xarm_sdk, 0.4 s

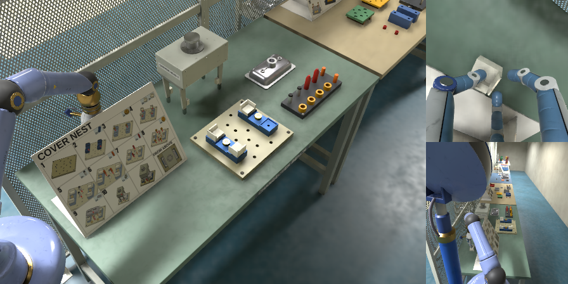R 526 250 33, -9 -6 -99, 100 2 -9, 37, tips 0 -27 147, 23 14 147, -23 13 147. Base. Camera 132 -688 1146, 46 45 -76, 70 -71 0
arm.set_servo_cartesian([526.4, 249.8, 33.4, -174.7, 3.5, 91.3])
arm.set_gripper_position(224)
arm.move_thumb(0.0, -27.0, 146.5)
arm.move_index(23.0, 13.5, 146.8)
arm.move_middle(-22.9, 13.3, 146.7)
base.move(0.0, 0.0, 0.0)

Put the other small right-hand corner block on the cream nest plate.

arm.set_servo_cartesian([526.2, 249.5, 33.7, -174.8, 3.5, 91.3])
arm.set_gripper_position(160)
arm.move_thumb(0.0, -21.7, 146.5)
arm.move_index(18.1, 10.5, 146.8)
arm.move_middle(-17.9, 10.3, 146.7)
base.move(0.0, 0.2, 0.0)
